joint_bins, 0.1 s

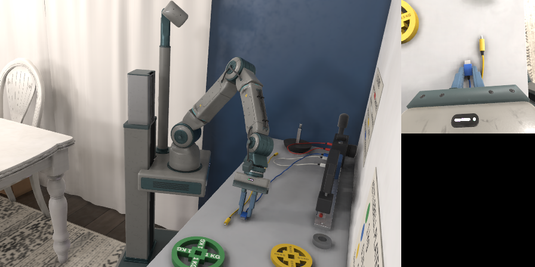R joints 16 33 -47 109 6 32 49, 321 -463 17, -14 -40 -91, -95 32 0, 19. Torso joints 377. Base. Camera 232 -1399 599, -7 94 -33, 99 10 6

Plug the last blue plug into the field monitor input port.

125 121 126 126 124 133 124 0 128 128 128 128
